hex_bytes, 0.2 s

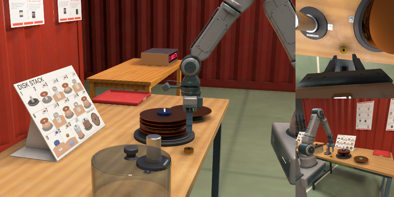R 148 450 1381, -1 100 0, 9 0 100, 48. Base. Camera 547, 0 24 97, 100 0 0

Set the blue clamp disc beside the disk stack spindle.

8B493965B7FB7F08668FC800800800
